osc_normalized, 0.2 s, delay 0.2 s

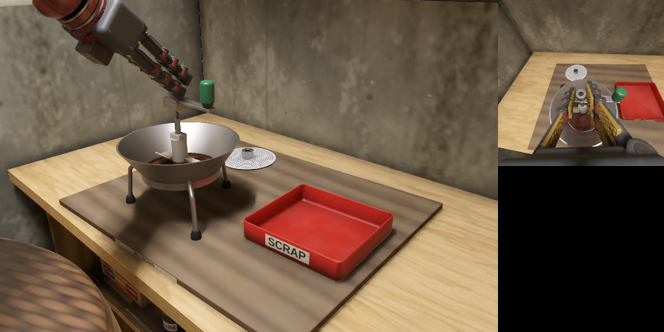R 560 84 248, 75 -16 -64, -24 -97 -4, 22. Camera -39 -300 405, 84 35 -40, 38 -93 -2

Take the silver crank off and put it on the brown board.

[-0.146, -0.127, -0.013, 0.022, -0.015, -0.055, 0.82]
